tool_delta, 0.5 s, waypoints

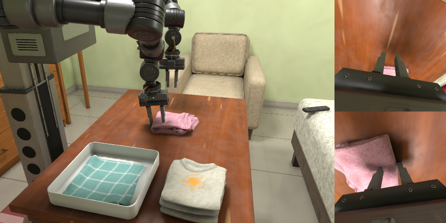R -42 489 930, 12 99 -2, -99 12 12, 39. L 19 409 1123, -2 99 -14, 99 0 -15, 24. Camera 510, 0 44 90, 100 0 0

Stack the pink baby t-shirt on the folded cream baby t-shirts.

R500501506510501500500 L500499499
